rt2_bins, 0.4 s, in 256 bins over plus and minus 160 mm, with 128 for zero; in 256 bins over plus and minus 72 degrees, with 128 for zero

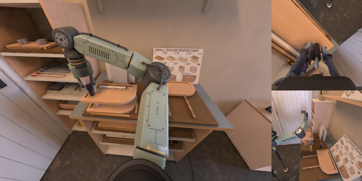R 602 291 177, 0 0 -100, -70 71 0, 27. Base. Head 5 40. Camera 241 7 488, 76 7 -64, 9 -100 0

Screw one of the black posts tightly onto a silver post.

0 128 128 128 128 128 43 255 128 128 128 128 128
